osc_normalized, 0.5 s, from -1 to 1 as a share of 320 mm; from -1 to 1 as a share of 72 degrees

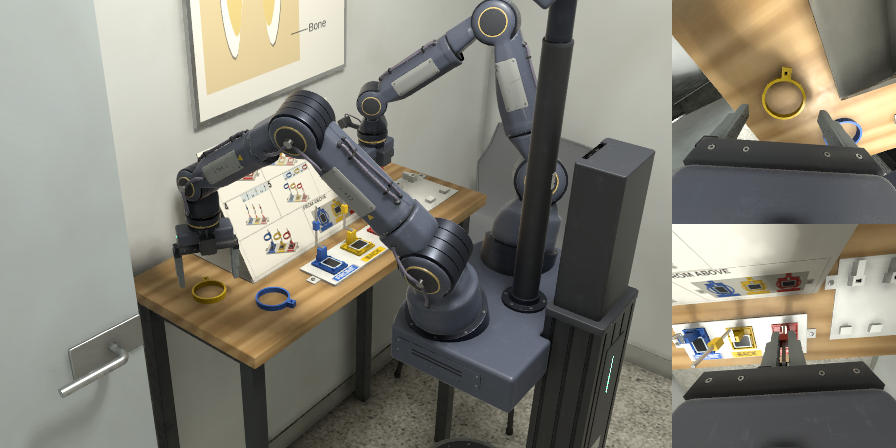R 431 -102 965, 0 0 -100, 0 -100 0, 11. L 521 338 911, 0 0 -100, -55 -83 0, 100. Base. Camera -602 1306 1868, 55 -68 -50, -78 -63 0

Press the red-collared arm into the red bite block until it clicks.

[0.000, -0.001, -0.015, 0.000, 0.000, 0.000, 1.00, 0.000, 0.000, 0.000, 0.000, 0.000, 0.000, -0.82, 0.000, 0.000, 0.000]
